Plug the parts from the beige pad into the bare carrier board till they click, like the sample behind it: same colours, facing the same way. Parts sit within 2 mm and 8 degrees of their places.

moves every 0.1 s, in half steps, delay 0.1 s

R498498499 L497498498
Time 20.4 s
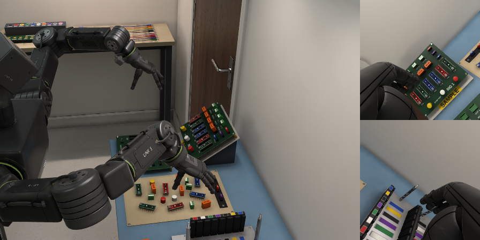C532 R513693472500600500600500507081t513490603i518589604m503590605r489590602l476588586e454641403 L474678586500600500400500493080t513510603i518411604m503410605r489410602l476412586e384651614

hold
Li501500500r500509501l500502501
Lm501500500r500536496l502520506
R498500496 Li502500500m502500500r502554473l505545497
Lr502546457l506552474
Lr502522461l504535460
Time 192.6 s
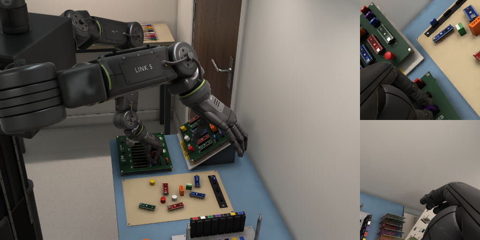C532 R522628432500600500597500476081t513490603i518589604m503590605r489590602l476588586e444576385 L482743564500600500402500482001t512470605i521457606m505455605r492466555l482467550e456636601

Lt503478491i496510496m499507496
Li496512495m499508496l501500498
Lr500500498l501500498
Lr500500498
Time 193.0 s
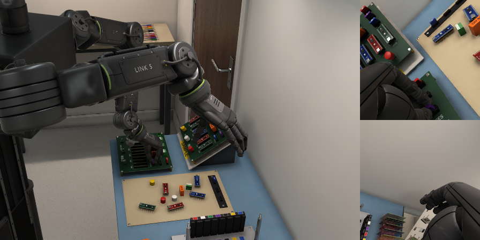C532 R522628432500600500597500476081t513490603i518589604m503590605r489590602l476588586e444576385 L482743564500600500402500482000t512468604i521456606m505455605r492466552l483467547e456636601

L498494498r500500498l500500498
L498488498
L498484498r500500498l500500498
L498484500
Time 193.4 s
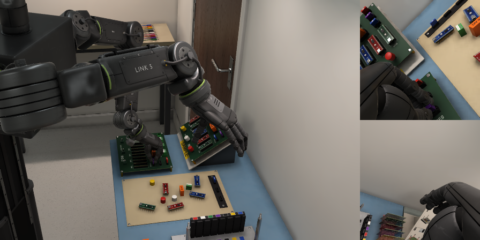C532 R522628432500600500597500476081t513490603i518589604m503590605r489590602l476588586e444576385 L482742564500600500402500482000t512468604i522457606m505455605r492466550l482467545e456635601

L504486500500498500500
L512490503500496500500r500499498l500499499
L522494503500494500500
L530498504500492500500
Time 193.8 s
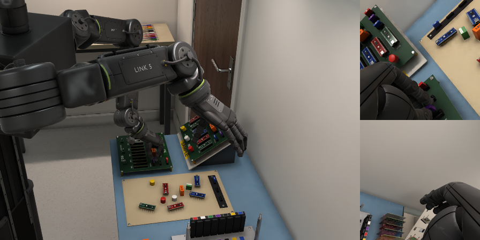C532 R522628432500600500597500476081t513490603i518589604m503590605r489590602l476588586e444576385 L483740565500600500402500480000t512468604i522457606m505455605r492466548l482467544e456634602

L528500504500492500500
L524502503500494500500
hold
L508500500
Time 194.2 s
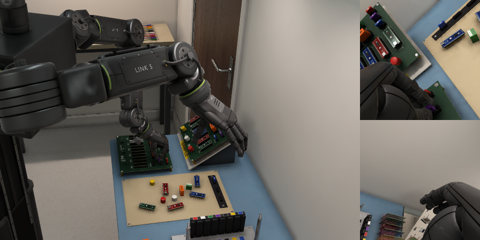C532 R522628432500600500597500476081t513490603i518589604m503590605r489590602l476588586e444576385 L488740565500600500403500477000t512468604i522457606m505455605r492465548l482466544e457634601

hold
hold
hold
L498500500500486500500
L496502502500476500500
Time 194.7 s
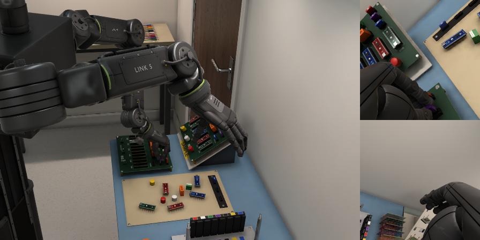C532 R522628432500600500597500476081t513490603i518589604m503590605r489590602l476588586e444576385 L488740565500600500403500476000t512468604i522457606m505455605r492465548l482466544e457634601

L496502502500476500500
L496500500
hold
hold
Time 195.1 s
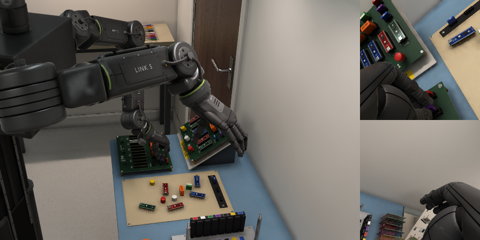C532 R522628432500600500597500476081t513490603i518589604m503590605r489590602l476588586e444576385 L488741566500600500406500465000t512468604i522457606m505455605r492465548l482466544e457636600

hold
L498500498502498500500
L500504498
L500506500
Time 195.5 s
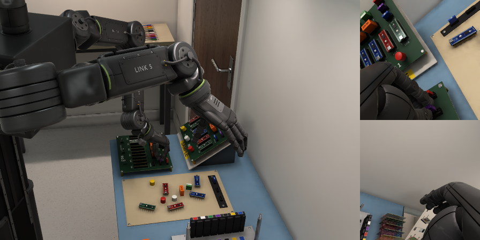C532 R522628432500600500597500476081t513490603i518589604m503590605r489590602l476588586e444576385 L488741566500600500407500464000t512468604i522457606m505455605r492465548l482466544e458636600

L498508500500498500500
hold
hold
Lt505479491i495512495m499510495r500499499l500499499
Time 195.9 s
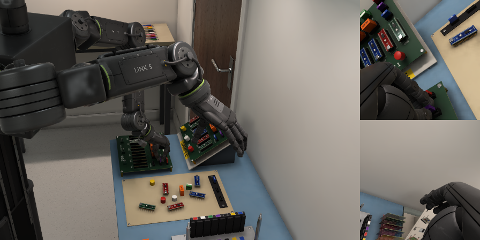C532 R522628432500600500597500476081t513490603i518589604m503590605r489590602l476588586e444576385 L488741566500600500407500464000t512468604i521458606m505454605r492465548l482466544e458636600

hold
hold
L496508502500496500500t506478490m500510494r499499500l500499500
L496510504500492500500t506477490m501511494
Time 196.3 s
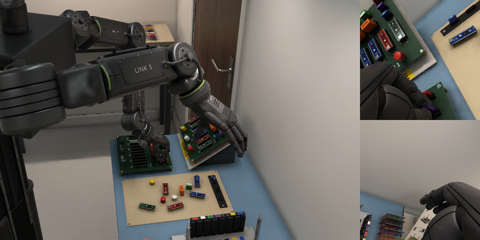C532 R522628432500600500597500476081t513490603i518589604m503590605r489590602l476588586e444576385 L488742565500600500407500463000t511468604i518457606m504455605r492464547l482465543e458637600

L496514504500492500500
L496514504500492500500
L496514502m497509495
hold
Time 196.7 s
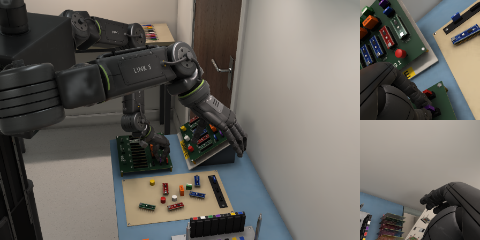C532 R522628432500600500597500476081t513490603i518589604m503590605r489590602l476588586e444576385 L488742566500600500409500459000t511468604i518458606m507455605r491464547l481465543e458637599

hold
hold
L496510504i499511496m501511495
hold
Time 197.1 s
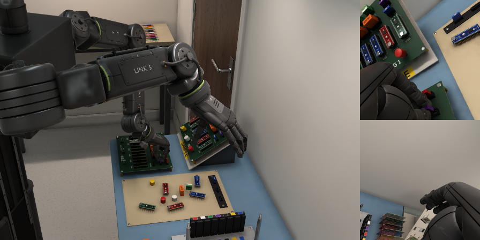C532 R522628431500600500597500476081t513490603i518589604m503590605r489590602l476588586e444576385 L488742565500600500409500459000t510468604i519458606m504454605r491464547l481465543e458638599

hold
L498510500
hold
L498512498
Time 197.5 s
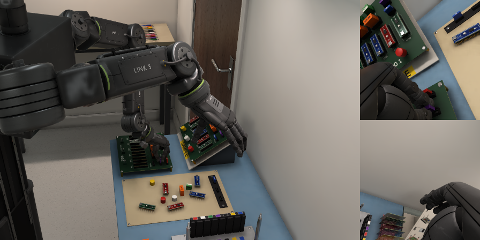C532 R522628432500600500597500476081t513490603i518589604m503590605r489590602l476588586e444576385 L488742566500600500409500459000t512468604i521459605m507455605r491464547l481465543e458638599

hold
L496514500
hold
Lt507477490
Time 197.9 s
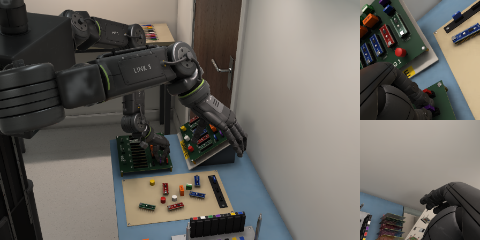C532 R522628432500600500597500476081t513490603i518589604m503590605r489590602l476588586e444576385 L488743566500600500409500459000t512468604i521459605m507455605r491464547l481465543e458638599

Lt504478490i495512495m497509495
hold
hold
hold
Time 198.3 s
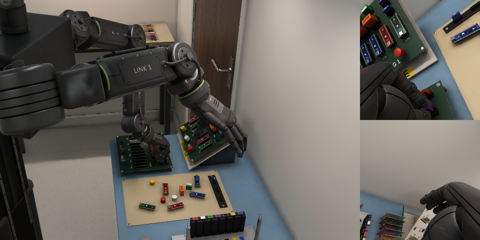C532 R522628431500600500597500476081t513490603i518589604m503590605r489590602l476588586e444576385 L488743565500600500409500459000t509469604i517458605m504455604r491464547l481465543e459638599

L496512504
L496514506
hold
L494516506
hold
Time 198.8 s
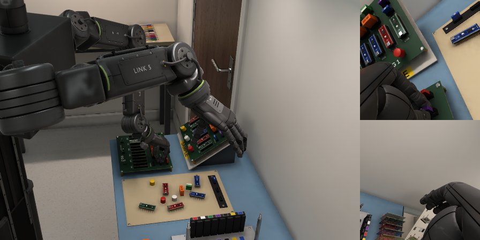C532 R522628431500600500597500476081t513490603i518589604m503590605r489590602l476588586e444576385 L488743565500600500409500459000t509469604i517458605m504455604r491464547l481465543e459638598

hold
L496514504
Le509506490
hold
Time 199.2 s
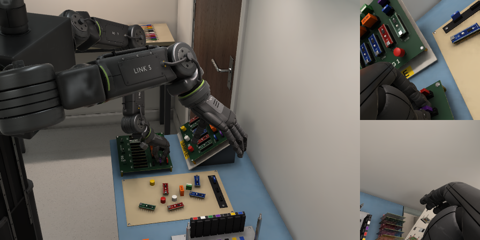C532 R522628431500600500597500476081t513490603i518589604m503590605r489590602l476588586e444576385 L488743565500600500409500459000t509469604i517458605m504455604r491464547l481465543e458638598

hold
hold
hold
Lt506475490i499513494m500510496
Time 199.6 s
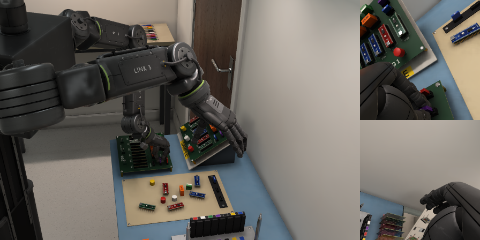C532 R522628431500600500597500476081t513490603i518589604m503590605r489590602l476588586e445576385 L488743565500600500409500459000t509469604i517459605m504455604r491464547l481465543e459638598

Lt506475489
L496514504i498513494
L496516504
hold
L494516502
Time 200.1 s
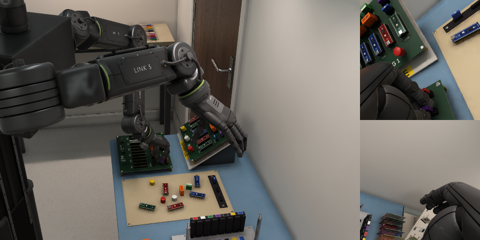C532 R522628432500600500597500476081t513490603i518589604m503590605r489590602l476588586e445576385 L488744566500600500409500459000t509469604i521460605m504456604r491464547l481465543e459638598

hold
hold
L496512502
L496510502
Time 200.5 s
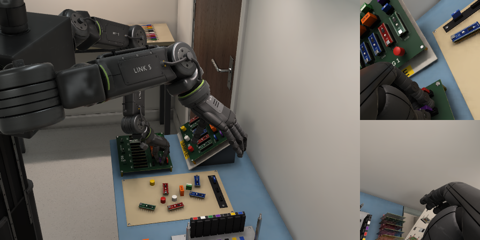C532 R522628431500600500597500476081t513490603i518589604m503590605r489590602l476588586e445576385 L488744566500600500409501459000t509469604i521460605m504456604r491464547l481465543e459638598

L496508500
L496506500
L496504500
hold
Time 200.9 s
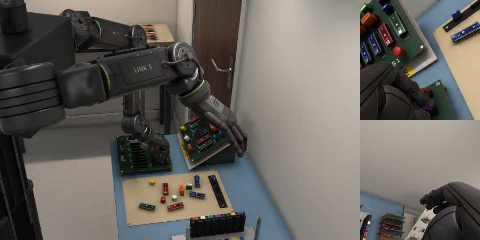C532 R522628432500600500597500476081t513490603i518589604m503590605r489590602l476588586e445576385 L488744566500600500409500459000t509469604i521460605m504455604r491464547l481465543e459638598

hold
L496506500
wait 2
L498504500t506477491i495510496m501509496
L498502500t506479492i495509496m501508496
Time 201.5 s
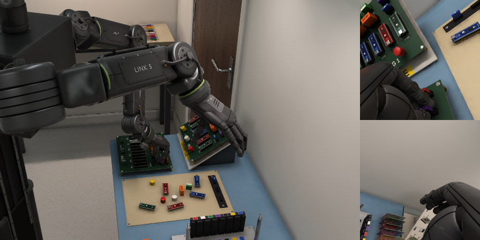C532 R522628432500600500597500476081t513490603i518589604m503590605r489590602l476588586e444576385 L488744566500600500409500459000t509469604i521460605m504455604r491464547l481465543e459638598

L498500500t505481493i496508496m500507496
L498498498t505482494m499506497
hold
Lt505483494i498507497
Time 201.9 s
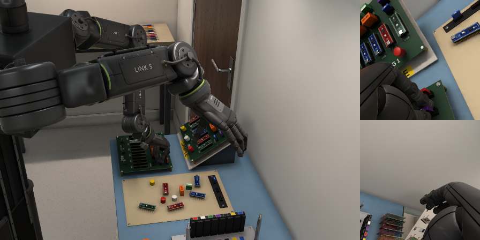C532 R522628432500600500597500476081t513490603i518589604m503590605r489590602l476588586e444576385 L488743566500600500409500459000t510470605i521459605m505456604r491464547l481465543e459638598

Li497507497
hold
Lt504484494
hold
Lt502492498i498504499m500503499
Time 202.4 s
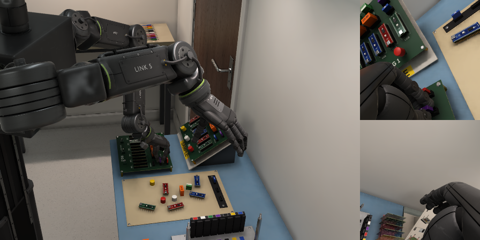C532 R522628432500600500597500476081t513490603i518589604m503590605r489590602l476588586e444576385 L488743566500600500409500459000t510469605i521459605m505455604r491464547l481465543e459638598

Lt501500500i501500500m500501500
Lt500501500i500499500m500499500
Lt500501500i500498500m500498500
Lt500501500i500497500m500497500
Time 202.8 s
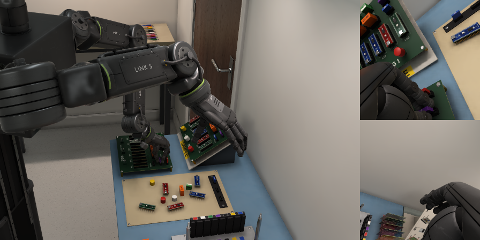C532 R522628432500600500597500476081t513490603i518589604m503590605r489590602l476588586e444576385 L488743565500600500409500459002t509472605i521459605m505455604r491464547l481465543e459638598

Lt501502499i501495500m500496500
Lt502504499i501486500m500491501r500502502l500502502
Lt503504499i501483499m500490501r500501503l500501502
Lt502501500i500486499m500489502r500502506l501502504
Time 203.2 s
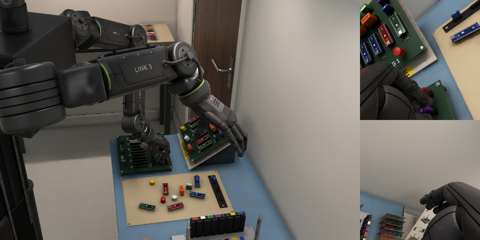C532 R522628432500600500597500476081t513490603i518589604m503590605r489590602l476588586e444576385 L488743565500600500409500459012t511475604i521450606m505451603r491465549l481466544e459638598

Lt502498500i499497499m500490502
Lm500491502r500500503
Li499503501r500500502l500500501
L500500500m501493502l500500501
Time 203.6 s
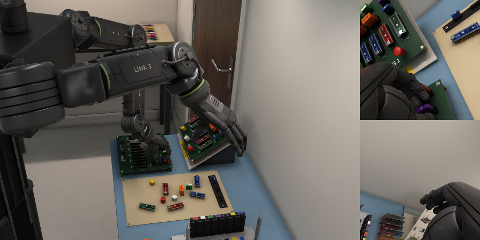C532 R522628432500600500597500476081t513490603i518589604m503590605r489590602l476588586e444576385 L488743565500600500409500459015t513474604i520447605m505446604r491466553l482467547e459638598

Lm501494502r500500502l500500501
L498496498500506500500m501496502l500500501
L496488498500514500500m501498501l500500501
L496482498500526500500m501500501l501500501
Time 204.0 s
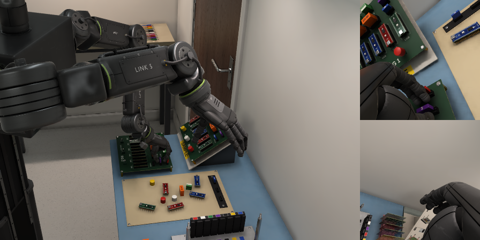C532 R522628432500600500597500476081t513490603i518589604m503590605r489590602l476588586e445576385 L488743566500600500408500460016t513473604i520448606m505442606r491466555l482467549e459638598

L496476498500536500500m501501500l501500501
L496478496500536500500m501502500
Ll500500501
L496492500m500504499
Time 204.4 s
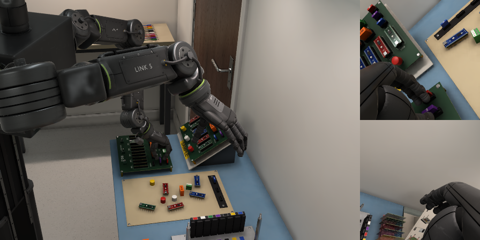C532 R522628432500600500597500476081t513490603i518589604m503590605r489590602l476588586e444576385 L488740565500600500403500478015t513473604i520448606m506443606r491466555l482467550e457634601

Lm499504499
hold
hold
L498500498t500499501i500504500m500503500
L498502498t500497501i500506500m500505500
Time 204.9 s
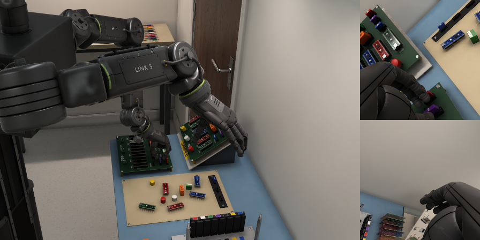C532 R522628432500600500597500476081t513490603i518589604m503590605r489590602l476588586e444576385 L488739566500600500402500479013t513473604i520448606m505447605r491466555l482467550e456633602

Lt500496500i500506500m500505500
Lt500494500i500507500m500505500
Lt500494500i500506500m500505500
Lt500495500m500505500
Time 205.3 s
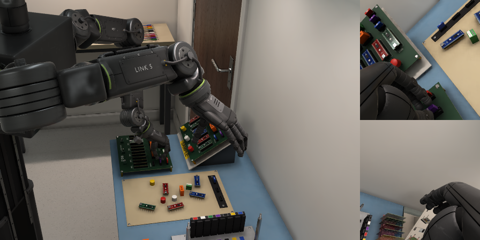C532 R522628432500600500597500476081t513490603i518589604m503590605r489590602l476588586e444576385 L488740565500600500402500479002t513469605i520455606m505453605r491466555l482467550e457634602

Lt500497499m500501499
Lt501493497i499505498m500502498r500500499l501500499
L498498498500498500500r500500498l501500498
L500498498500492500500t501493497m500503499
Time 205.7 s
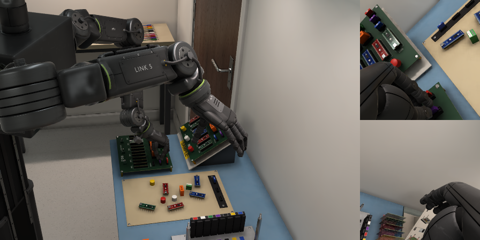C532 R522628432500600500597500476081t513490603i518589604m503590605r489590602l476588586e444576385 L488740565500600500402500479000t513465604i520458605m505456604r491466555l482467550e457634602

L500496498500482500500r500500498l500500498
L502498500500472500500t501493498i498504499r500500498l500500498
L500498500500472500500t501492497i498505498m500503498r500500498
L500498500500480500500t501491497r500500498l500500498
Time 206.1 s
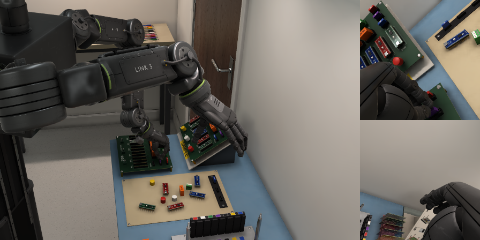C532 R522628432500600500597500476081t513490603i518589604m503590605r489590602l476588586e444576385 L488740565500600500405500469000t513464604i520458605m505457604r491466553l482467547e457635601

Lt501490496i498506497m499504498r500500498
Lt502489496i498507497r500500498l501499498
Lt502488495m499505498r500500498
Lr500499498l501499498
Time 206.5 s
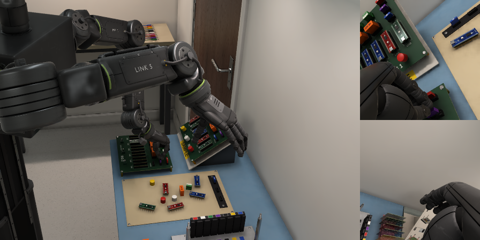C532 R522628432500600500597500476081t513490603i518589604m503590605r489590602l476588586e444576385 L488740565500600500407500463000t512463603i519459605m505457604r492466550l482467545e457635600

Lr500499498l500499499
Ll500499499
L494498498500510498500r500499498
L492500496500520498500l500499499
